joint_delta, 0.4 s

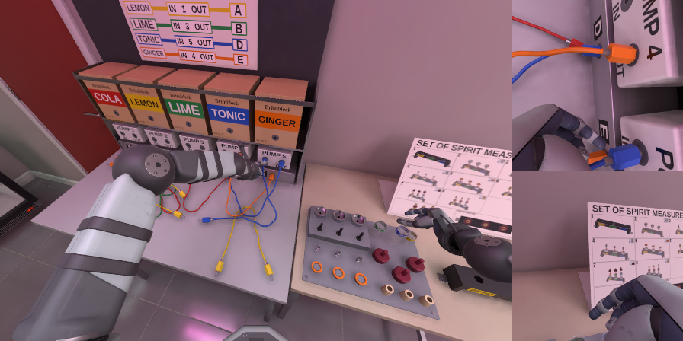R joints 139 112 65 137 75 29 -3, 409 -414 191, 52 37 -77, 57 -82 -1, 17, tips 13 19 105, 13 59 105, 6 36 62, -8 34 56. L joints 110 -2 38 72 21 5 115, 685 -25 124, 69 -67 -26, -14 -48 87, 16, tips 13 -19 104, 13 -60 105, 5 -37 62, -8 -34 55. Torso joints 813. Base. Head 0 45. Camera 135 -3 649, 71 0 -71, 0 -100 0

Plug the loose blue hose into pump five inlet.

R500500500500500500500499t500500500i500500500m500500499r500500500 L497495501493505499504494t500496500i500504500m500500500r500500500 B500500500
